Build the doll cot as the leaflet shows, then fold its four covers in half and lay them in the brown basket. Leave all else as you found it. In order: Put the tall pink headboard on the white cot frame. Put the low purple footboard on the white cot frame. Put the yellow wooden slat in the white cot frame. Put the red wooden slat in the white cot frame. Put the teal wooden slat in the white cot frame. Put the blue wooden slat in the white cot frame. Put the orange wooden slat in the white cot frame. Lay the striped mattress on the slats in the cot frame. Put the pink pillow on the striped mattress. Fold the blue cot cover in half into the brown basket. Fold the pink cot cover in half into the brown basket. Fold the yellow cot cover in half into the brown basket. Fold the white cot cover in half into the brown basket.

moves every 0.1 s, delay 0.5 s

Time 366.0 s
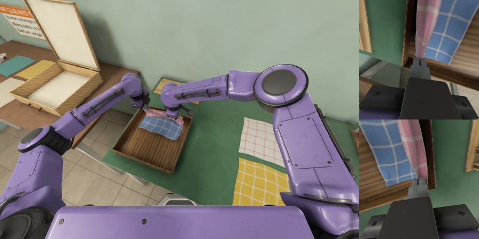C555 R498648351508597525533474591002e558554303 L455647367507597524467525409002e399596290 E500555

R495519484513500496500e477514497 L495520484513500495500
R495516487511500496500e485518500 L496516487511501496500
R497510492e491514501 L498510492508500497500
R498505496504500499500
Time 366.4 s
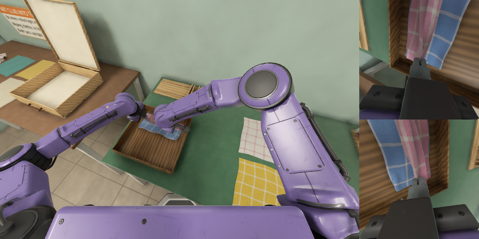C555 R495656342514591540531458585002e548551301 L452656358513591539469541414002e388600277 E500555

hold
hold
R501500500
hold
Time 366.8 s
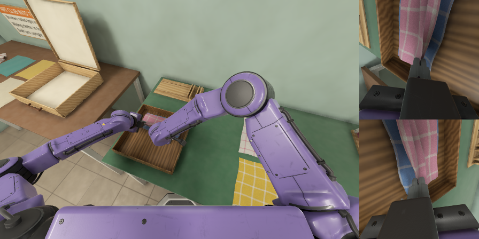C555 R493663337518583552528445578002e539554299 L450663352518584552471555422002e381601267 E500555

hold
hold
R501500499
hold
hold
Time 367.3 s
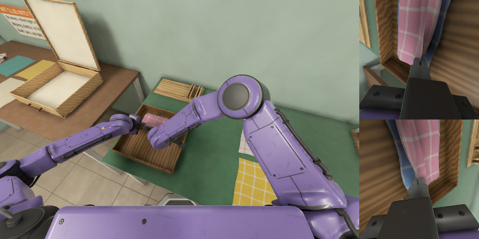C555 R493664336519582554528443577002e538556299 L450664352519582554472557423002e380601265 E500555

R501500500
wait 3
R499500496501499499500e500501500 L498500495501499500500
R498500493502498499500e501503501 L497500490
R497500490502497499500e501505502 L495500486502498499500
R496500490503498499500e502505502 L495499485503497499500
R497500493502498499500e500504501 L496500489
R499500496
